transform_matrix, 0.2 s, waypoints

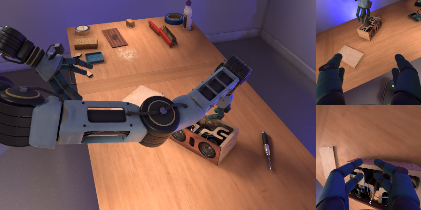R 593 -460 98, 23 31 -92, -16 -92 -35, 24, tips 19 -20 131, 19 20 131, -19 20 131, -19 -20 131. L 374 -116 220, 40 -65 -64, -91 -38 -17, 112, tips 19 66 131, 19 -66 131, -19 -66 131, -19 66 131. Camera -202 -676 779, 68 35 -64, 47 -88 2
right matrix: 0.959 -0.156 0.235 0.593 -0.227 -0.923 0.312 -0.460 0.168 -0.353 -0.920 0.098; gripper: 0.024; thumb: 0.019 -0.020 0.131; index: 0.019 0.020 0.131; middle: -0.019 0.020 0.131; ring: -0.019 -0.020 0.131
left matrix: 0.134 -0.908 0.398 0.374 -0.654 -0.382 -0.653 -0.116 0.745 -0.173 -0.645 0.220; gripper: 0.112; thumb: 0.019 0.066 0.131; index: 0.019 -0.066 0.131; middle: -0.019 -0.066 0.131; ring: -0.019 0.066 0.131

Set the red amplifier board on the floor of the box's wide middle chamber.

right matrix: 0.960 -0.156 0.234 0.594 -0.227 -0.922 0.313 -0.460 0.167 -0.354 -0.920 0.109; gripper: 0.032; thumb: 0.019 -0.026 0.131; index: 0.019 0.026 0.131; middle: -0.019 0.026 0.131; ring: -0.019 -0.026 0.131
